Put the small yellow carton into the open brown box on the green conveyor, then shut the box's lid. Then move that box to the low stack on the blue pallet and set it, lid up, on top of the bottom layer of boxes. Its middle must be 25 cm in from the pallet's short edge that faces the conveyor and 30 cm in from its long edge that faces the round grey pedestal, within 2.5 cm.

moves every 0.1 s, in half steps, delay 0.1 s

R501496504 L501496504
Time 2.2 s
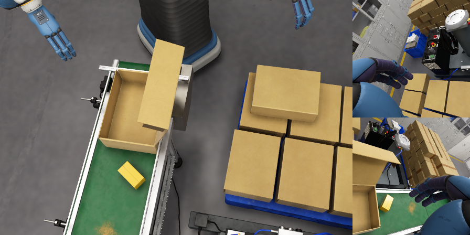C567 R380767436500600500556500417116t515473639i523611642m506611642r489611637e303796519 L569759445500600500445500583116t515527639i523389642m506389642r489389637e582791551

R501500504 L501502504
R502510502e503514496 L502512502e488524486
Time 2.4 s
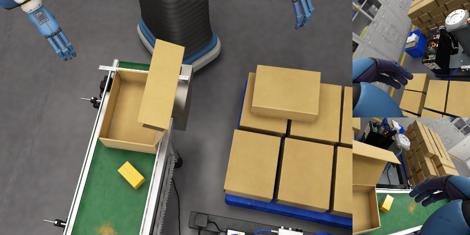C567 R380767436500600500556500417116t515473639i523611642m506611642r489611637e303796519 L569759445500600500445500583116t515527639i523389642m506389642r489389637e582791551

R502522500e503526496 L502526500e485542477
R502534498e505540493 L502542498e486556475
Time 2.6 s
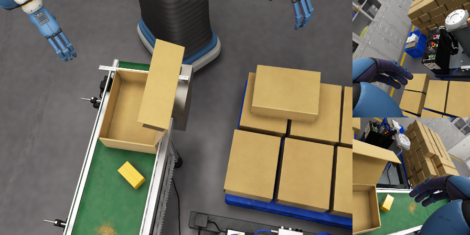C567 R380769436500600500555500417116t515473639i523611642m506611642r489611637e303797519 L569761445500600500445500583116t515527639i523389642m506389642r489388637e582793551

R502540498e506550489 L502544498e488560476
R502550502502500502500e507564483 L502552502502500500500e492570476
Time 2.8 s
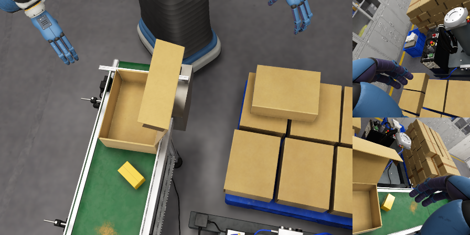C567 R380774435500600500556500417116t515473639i523611642m506611642r489611637e303801518 L569767445500600500444500583116t515527639i523389642m506389642r489388637e581799549

R501546504e507564483 L501548504e493564479
R501540504500500500500e506558485 L501542504e493558481
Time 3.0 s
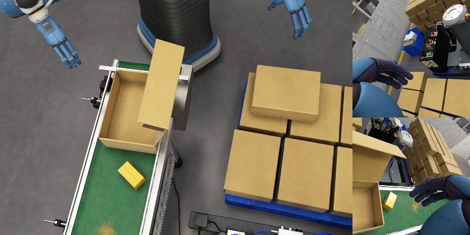C567 R380780434499600501556501417116t515473639i523611642m506611642r489612637e303807517 L569773444500600501445499583116t515527639i523389642m506389642r489388637e581807546

R501528504e506546491 L501530504e493546483
R501534504e508552487 L499534504e497548483
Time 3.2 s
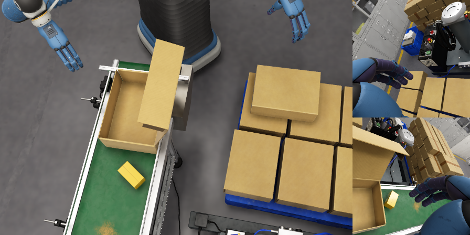C567 R380785434500600501556501417116t515473639i523611642m506611642r489612637e304814515 L569778444499600501444499583116t515527639i523389642m506389642r489388637e581813545

R502542502e508558485 L502542502e500552486
R502540500e508556487 L502542500e504546488
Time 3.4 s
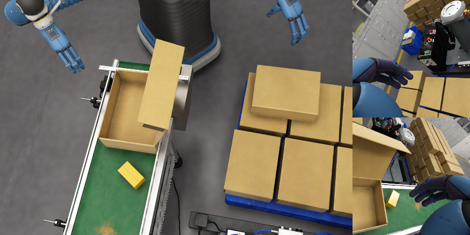C567 R380789435500600501556501417116t515473639i523611642m506611642r489612637e305819514 L569783444500600501444499583116t515527639i523389642m506389642r489388637e582818543

R502534502e508552487 L500536502e509536493
R501534506e508554485 L499534506e513536496
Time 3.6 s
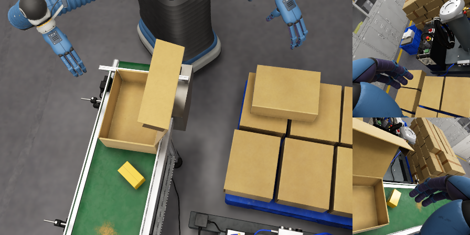C567 R380793434500600501556501417116t515473639i523611642m506611642r489612637e305825513 L570786444500600501444499583116t515527639i523389642m506389642r489388637e583823542

R501536506e508556485 L501536504e513536496
R499538504e508556485 L501536504500500502500e513536496
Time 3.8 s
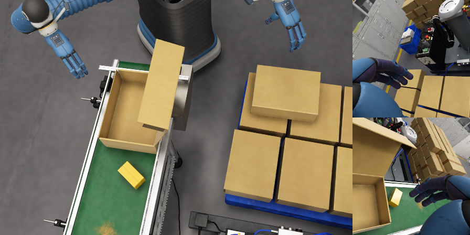C567 R381798434500600501556501417116t515473639i523611642m506611642r489612637e306830512 L569792444500600501444499583116t515527639i523389642m506389642r489388637e585827542

R500536502e508552485 L502536502e513536496
R500532502e508550487 L499532504e511532496
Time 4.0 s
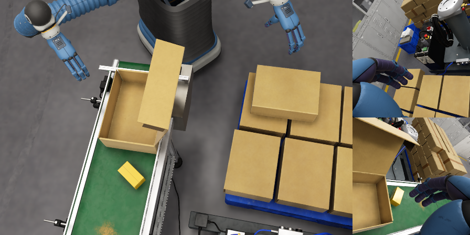C567 R380803434500600501556501417116t515473639i523611642m506611642r489612637e307836511 L570796444499600501444498583116t515527639i523389642m506389642r489388637e587831542

R499532504e508550487 L499530506e511534496
R501534504e508554485 L501534504e511536496
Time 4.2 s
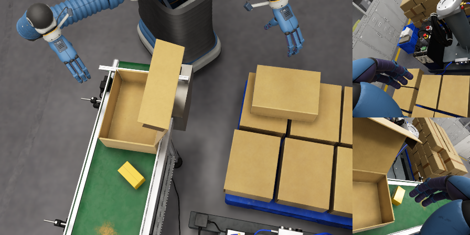C567 R380807434500600501556501417116t515473639i523611642m506611642r489612637e307841510 L569800444499600501444499583116t515527639i523389642m506389642r489388637e589834542

R501530504e508548487 L501528504e511530496
R499532506e508554487 L499530506e511532496
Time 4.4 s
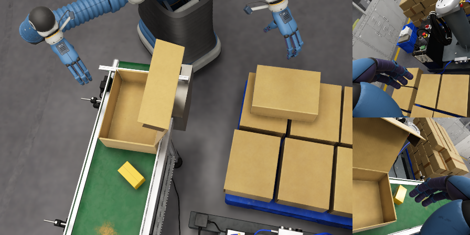C567 R381811434500600501556501417116t515473639i523611642m506611642r489612637e308847509 L570804444499600501444498583116t515527639i523389642m506389642r489388637e591838542

R497532508e508554487 L497530508498500500500e511534496
R497526508500500500500e507546491 L497520508e507528495
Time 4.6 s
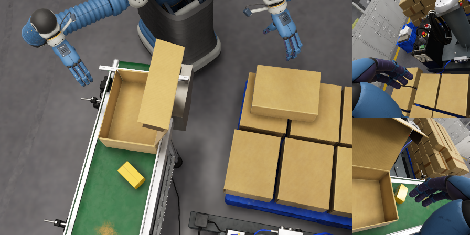C567 R380815435500600501556501417116t515473639i523611642m506611642r489612637e309852508 L569808444499600501444499583116t515527639i523389642m506389642r489388637e592841542

R498510510e505528497 L496504510e501514496
R498498510498500500500e502516498 L498494512498500500500
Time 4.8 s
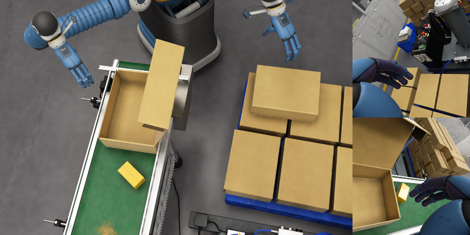C567 R380818435500600501556501417116t515473639i523611642m506611642r489612637e310857507 L569810444500600501444499583116t515527639i523389642m506389642r489388637e594844542

R499490508 L498488510
hold
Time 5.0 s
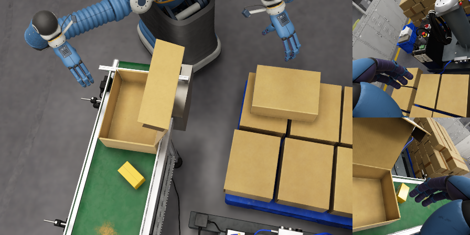C567 R380817436500600500556500417116t515473639i523611642m506611642r489612637e310858507 L569809445500600500444500583116t515527639i523389642m506389642r489388637e594844543

hold
hold
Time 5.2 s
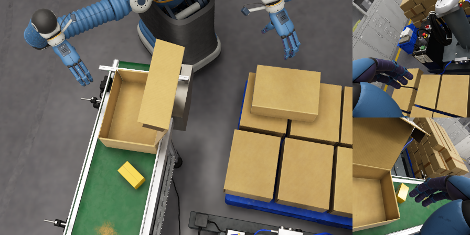C567 R379817436500600500556500417116t515473639i523611642m506611642r489612637e310857507 L568808446500600499444500583116t515527639i523389642m506389642r489388637e594843543

hold
R499496504 L501496504
